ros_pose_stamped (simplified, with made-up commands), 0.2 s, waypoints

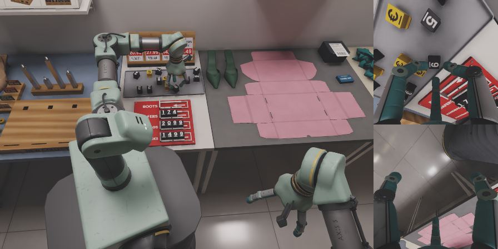R 413 -184 255, 0 0 -100, 0 100 0, 142, tips 0 -82 147, 71 41 147, -71 41 147. L 382 531 59, -1 0 -100, 77 -64 -1, 35, tips 0 26 146, 22 -13 146, -22 -13 147. Base. Camera 76 -242 915, 25 50 -83, 92 -39 4
right_pose: {position: {x: 0.4127, y: -0.1841, z: 0.2548}, orientation: {x: 0.000, y: -1.000, z: 0.000, w: 0.001}}
right_gripper: {position: 0.1421}
right_thumb: {thumb_x: 0.0000, thumb_y: -0.0818, thumb_z: 0.1467}
right_index: {index_x: 0.0707, index_y: 0.0408, index_z: 0.1467}
right_middle: {middle_x: -0.0707, middle_y: 0.0408, middle_z: 0.1467}
left_pose: {position: {x: 0.3825, y: 0.5306, z: 0.0593}, orientation: {x: -0.906, y: -0.423, z: 0.006, w: 0.000}}
left_gripper: {position: 0.0353}
left_thumb: {thumb_x: 0.0000, thumb_y: 0.0257, thumb_z: 0.1462}
left_index: {index_x: 0.0222, index_y: -0.0129, index_z: 0.1463}
left_middle: {middle_x: -0.0223, middle_y: -0.0126, middle_z: 0.1466}
base: {forward: 0.0000, left: 0.0000, turn_left: 0.000}

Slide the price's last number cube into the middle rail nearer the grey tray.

right_pose: {position: {x: 0.4125, y: -0.1843, z: 0.2548}, orientation: {x: 0.000, y: -1.000, z: 0.000, w: 0.001}}
left_pose: {position: {x: 0.3852, y: 0.5371, z: 0.0587}, orientation: {x: -0.909, y: -0.416, z: 0.001, w: 0.000}}
left_gripper: {position: 0.0347}
left_thumb: {thumb_x: 0.0000, thumb_y: 0.0251, thumb_z: 0.1461}
left_index: {index_x: 0.0221, index_y: -0.0130, index_z: 0.1462}
left_middle: {middle_x: -0.0222, middle_y: -0.0124, middle_z: 0.1464}
base: {forward: -0.0001, left: 0.0002, turn_left: 0.000}
